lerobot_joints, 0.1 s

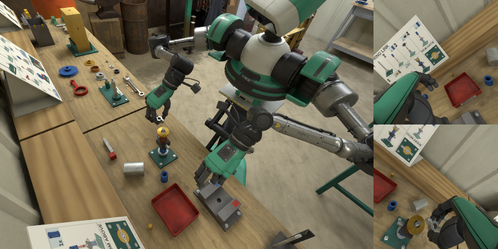R joints 72 47 -63 123 46 -96 69, 473 -123 229, -1 -1 -100, 100 -9 -1, 16, tips 15 29 124, 24 59 126, 6 61 125, -9 41 58, -21 41 52. L joints 91 58 -80 117 61 -76 57, 508 165 248, 0 0 -100, -100 8 0, 67, tips 15 -6 124, 24 -88 126, 6 -88 125, -10 -40 66, -21 -39 60. Torso joints 287. Camera 780 274 755, -52 -43 -74, -72 69 10
{"right_j1.pos": 71.6, "right_j2.pos": 47.1, "right_j3.pos": -62.6, "right_j4.pos": 123.1, "right_j5.pos": 46.4, "right_j6.pos": -95.8, "right_j7.pos": 69.0, "right_grip.pos": 17, "right_thumb_x.pos": 14.8, "right_thumb_y.pos": 28.7, "right_thumb_z.pos": 124.0, "right_index_x.pos": 23.8, "right_index_y.pos": 59.2, "right_index_z.pos": 125.6, "right_middle_x.pos": 6.2, "right_middle_y.pos": 61.1, "right_middle_z.pos": 125.1, "right_ring_x.pos": -9.4, "right_ring_y.pos": 41.1, "right_ring_z.pos": 57.5, "right_little_x.pos": -21.5, "right_little_y.pos": 40.9, "right_little_z.pos": 52.3, "left_j1.pos": 91.1, "left_j2.pos": 57.7, "left_j3.pos": -79.9, "left_j4.pos": 117.2, "left_j5.pos": 61.2, "left_j6.pos": -76.0, "left_j7.pos": 56.8, "left_grip.pos": 70, "left_thumb_x.pos": 15.3, "left_thumb_y.pos": -5.6, "left_thumb_z.pos": 124.3, "left_index_x.pos": 23.8, "left_index_y.pos": -88.1, "left_index_z.pos": 125.5, "left_middle_x.pos": 5.8, "left_middle_y.pos": -87.7, "left_middle_z.pos": 125.3, "left_ring_x.pos": -10.1, "left_ring_y.pos": -39.9, "left_ring_z.pos": 65.9, "left_little_x.pos": -21.1, "left_little_y.pos": -39.0, "left_little_z.pos": 59.8, "t1.pos": 287.3}

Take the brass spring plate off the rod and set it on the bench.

{"right_j1.pos": 70.4, "right_j2.pos": 57.5, "right_j3.pos": -59.4, "right_j4.pos": 126.3, "right_j5.pos": 51.1, "right_j6.pos": -91.2, "right_j7.pos": 64.7, "right_grip.pos": 1, "right_thumb_x.pos": 16.8, "right_thumb_y.pos": 47.7, "right_thumb_z.pos": 118.0, "right_index_x.pos": 22.6, "right_index_y.pos": 49.2, "right_index_z.pos": 122.6, "right_middle_x.pos": 5.2, "right_middle_y.pos": 52.1, "right_middle_z.pos": 121.1, "right_ring_x.pos": -10.4, "right_ring_y.pos": 41.9, "right_ring_z.pos": 55.8, "right_little_x.pos": -21.3, "right_little_y.pos": 41.1, "right_little_z.pos": 51.4, "left_j1.pos": 91.6, "left_j2.pos": 50.8, "left_j3.pos": -80.8, "left_j4.pos": 117.0, "left_j5.pos": 58.9, "left_j6.pos": -79.3, "left_j7.pos": 62.6, "left_grip.pos": 70, "left_thumb_x.pos": 15.2, "left_thumb_y.pos": -4.9, "left_thumb_z.pos": 124.4, "left_index_x.pos": 23.9, "left_index_y.pos": -88.0, "left_index_z.pos": 125.6, "left_middle_x.pos": 5.9, "left_middle_y.pos": -87.4, "left_middle_z.pos": 125.3, "left_ring_x.pos": -10.2, "left_ring_y.pos": -40.0, "left_ring_z.pos": 66.2, "left_little_x.pos": -20.7, "left_little_y.pos": -39.0, "left_little_z.pos": 59.8, "t1.pos": 287.2}
